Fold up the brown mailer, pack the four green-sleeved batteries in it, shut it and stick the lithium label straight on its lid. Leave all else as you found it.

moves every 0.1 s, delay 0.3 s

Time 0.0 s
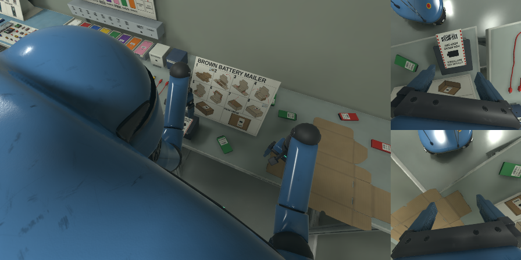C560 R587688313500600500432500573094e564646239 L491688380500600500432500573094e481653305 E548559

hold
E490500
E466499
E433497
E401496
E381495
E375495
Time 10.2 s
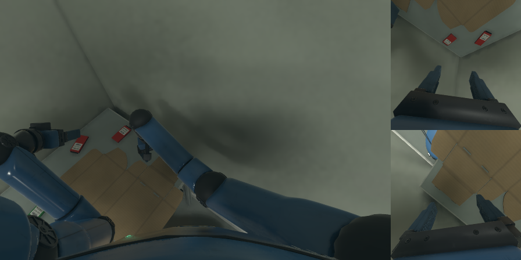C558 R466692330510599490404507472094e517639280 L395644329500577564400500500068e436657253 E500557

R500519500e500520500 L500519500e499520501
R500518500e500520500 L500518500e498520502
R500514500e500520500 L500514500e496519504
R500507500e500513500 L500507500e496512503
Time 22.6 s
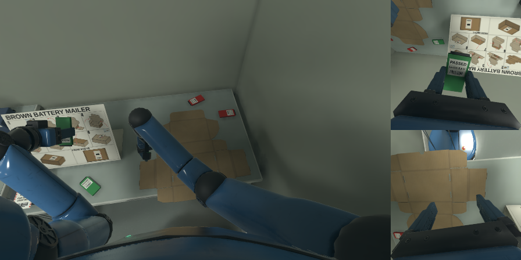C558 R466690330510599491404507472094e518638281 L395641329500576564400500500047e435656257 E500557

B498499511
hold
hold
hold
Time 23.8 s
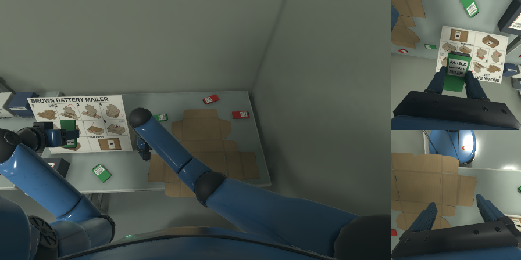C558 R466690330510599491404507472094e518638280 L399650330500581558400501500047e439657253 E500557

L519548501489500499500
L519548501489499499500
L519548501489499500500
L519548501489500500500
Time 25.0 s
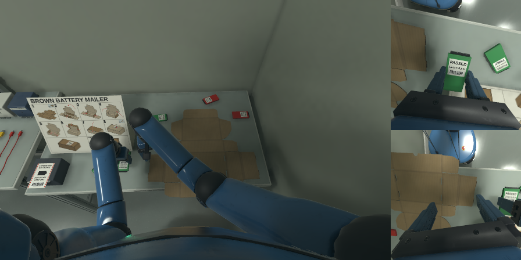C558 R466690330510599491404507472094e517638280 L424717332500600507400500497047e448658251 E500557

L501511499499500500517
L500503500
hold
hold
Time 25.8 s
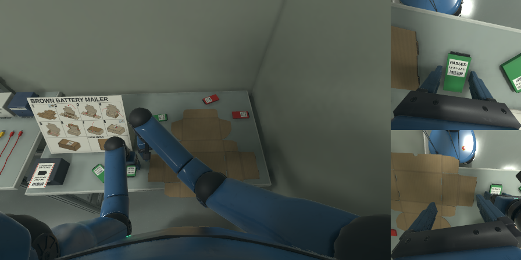C558 R466690330510599491404507472094e517638280 L426730331500600500400500497064e447657255 E500557

R519506507500501500460 L500488499500500500460
R538512515501502501460 L500478500500500500460
R545515517501503501460 L502479501500500500460
R545515516501503501500 L504485502
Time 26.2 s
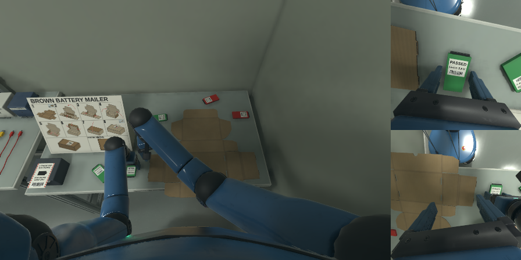C558 R467690330510599491404507472094e517638280 L426729331500600500400500497064e447657255 E500557

R545515515501503501500 L509492506499500500460
R544515514501503500460 L514497511499500500460
R544514515501503500460 L518501515500500500468
R544513516501503500460 L522503517
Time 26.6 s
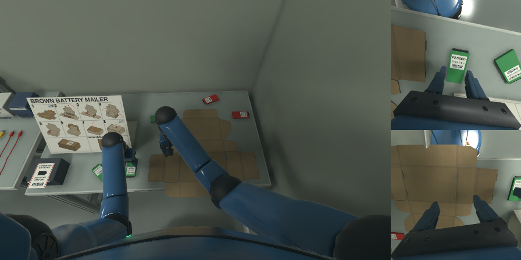C558 R486697338508599491403506477073e528643279 L427721332500600500400500497039e447657254 E500557

R545513516501503501460 L525502518
R545513515501503501467 L525501519
R545513514502503500500 L525501519
R545513513502503500500 L525502518
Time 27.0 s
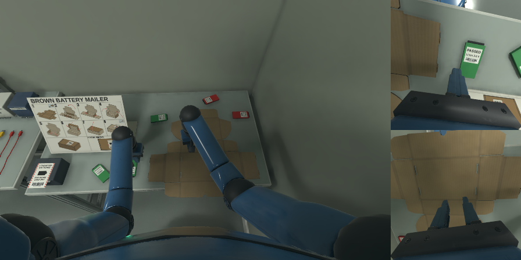C558 R507703345507599492402505481026e538647278 L436722339500600500400500497000e448656260 E500557

R545514512502503501500 L525502518
R545513512502503501500 L525502518
R545512513502503501500 L525501518
R546511513 L524500518
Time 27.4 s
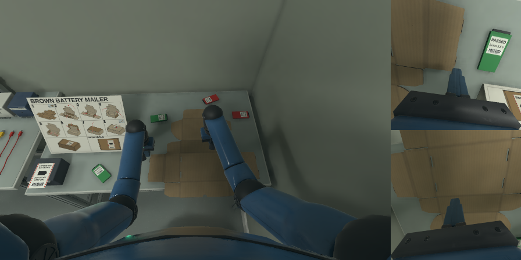C558 R529710352504600494401503486000e548649278 L448723349500600500400500497000e451654269 E500557

R546510513501503500500 L521502515
R545511513502503501500 L516505511
R541515511503503501500 L510508508
R534519509503503501500 L505510504
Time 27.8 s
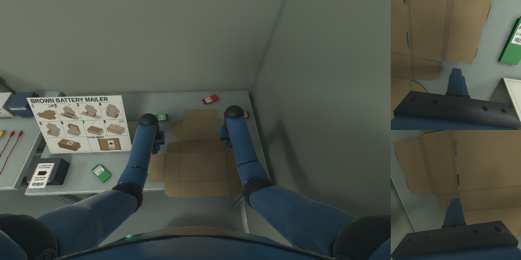C558 R550715358503600496400502491000e555649281 L459724356500600500400500497000e454650278 E500557

R522525506502503501500 L503510501
R511528503502502500500 L501510500
R504519501501501500500 L499507500
R501508500 L499503500
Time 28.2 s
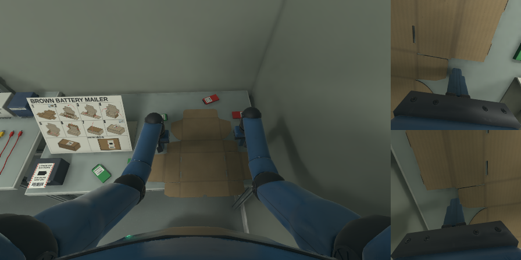C558 R564723362500600499400500495000e560647284 L462727359500600500400500497000e455648281 E500557

L500501500
hold
hold
hold
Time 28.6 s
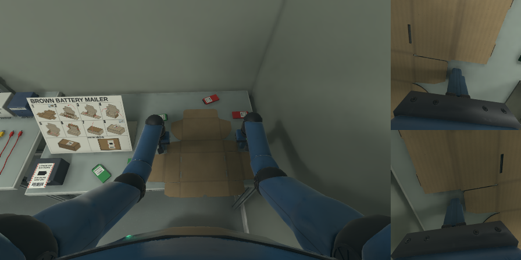C558 R566730362500600500400500496000e562645287 L462730359500600500400500497000e455648282 E500557

hold
hold
R499500499
R498500499
hold
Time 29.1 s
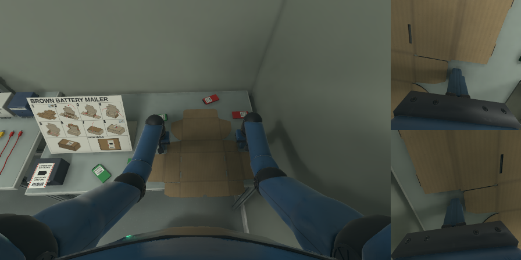C558 R566730362500600500400500496000e562645287 L462730359500600500400500497000e455648283 E500557

hold
hold
R494500500 L506500500
R489499500 L512499500
R491499499 L510499500
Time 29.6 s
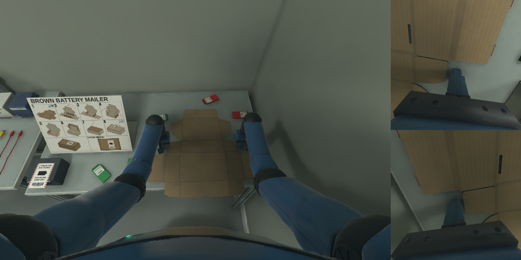C558 R565730362500600500400500496000e562646287 L462730359500600500400500497000e455648283 E500557

R495499499 L505499500
R496495499 L504495499
R495490499 L504490499
R494487499 L505486500
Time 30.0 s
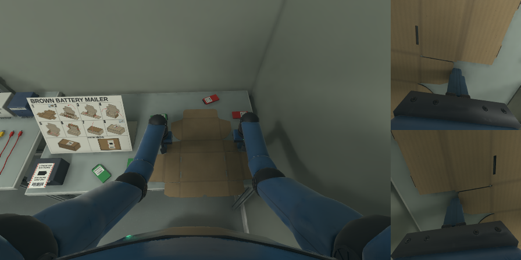C558 R563730362501600500400501496000e560646286 L465730359499600500400499497000e457647283 E500557

R493486499 L507484500
R491484499 L509483500
R489483499 L512484500
R486485499 L514484500
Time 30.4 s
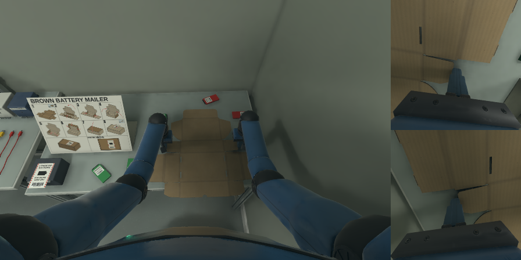C558 R562725362501600500400501496000e560647285 L465725359499600500400499497000e457648281 E500557

R484486499 L516486500
R481488499 L519488500
R479491499 L521491500
R477495499 L523494500
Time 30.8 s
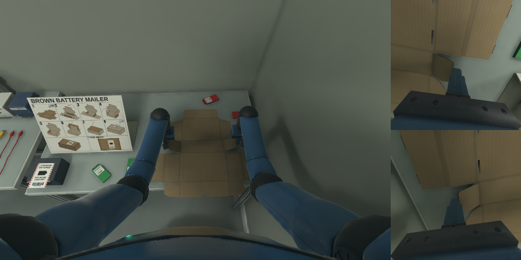C558 R559718362501600500400501497000e559648283 L469718359499600500400499496000e458648281 E500557

R476498499 L524498501
R475503499500500505500 L525503501500500495500
R475507499500500510500 L524507501500500490500
R476513499499500514500 L523513501500500487500
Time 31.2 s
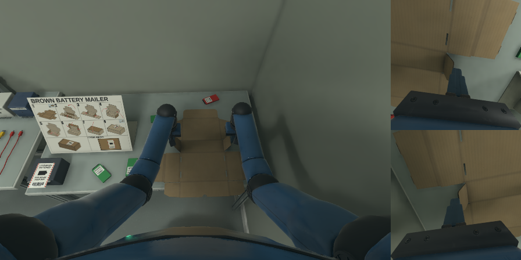C558 R550713362501600500400501497000e556648283 L478713360500600500400500496000e461648282 E500557

R477517499498500516500 L523517501500500485500
R479518501499499516500 L523517501501500484500
R480519500500499515500 L520519500501501484500
R484522498500500512500 L515522499500500487500
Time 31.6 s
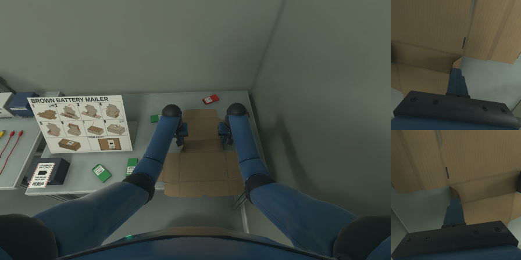C558 R539714361487599500401487497000e555648283 L488715360512599501401512496000e462647283 E500557

R489522498500501508500 L511522500500500492500
R494514500 L506514500501500496500
R498504500500500501500
R500500500
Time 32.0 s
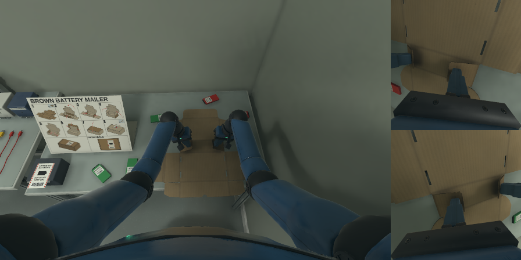C558 R530725361465594498406465497000e556646286 L498725360535594501407535496000e461646285 E500557

hold
hold
hold
R505485498 L495485497500500501500
